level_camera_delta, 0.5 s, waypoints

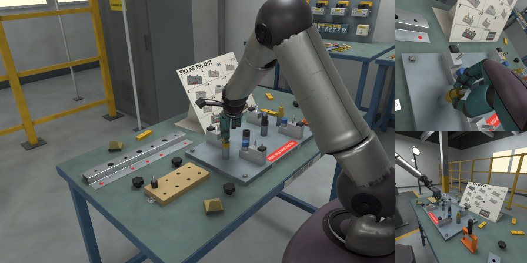R 81 506 960, -1 100 2, 0 -2 100, 13, tips 15 32 124, 24 61 125, 7 60 125, -10 43 56, -22 42 51. Base. Camera 591, -2 45 89, 100 4 0

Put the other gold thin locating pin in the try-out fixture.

R490446493500500500518t500491500i500508500m500510499r500497503l500498504 B500500500
